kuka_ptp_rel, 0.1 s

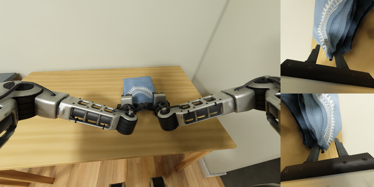R joints 73 39 -112 122 -4 -84 18, 478 -129 852, 89 -2 -45, 45 -1 89, 45. L joints 77 14 -114 110 7 -90 23, 480 10 852, 89 -2 -46, -46 0 -89, 44. Torso joints 376. Base. Head -7 45. Camera 121 -10 1252, 71 -9 -70, -12 -99 0

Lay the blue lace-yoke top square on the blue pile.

R: PTP_REL {A1 -0.15, A2 0.07, A3 -0.02, A4 0.70, A5 -0.17, A6 -0.67, A7 -0.02}
L: PTP_REL {A1 -0.07, A2 0.05, A3 0.01, A4 0.68, A5 -0.07, A6 -0.66, A7 0.05}
L: GRIP(44.3)
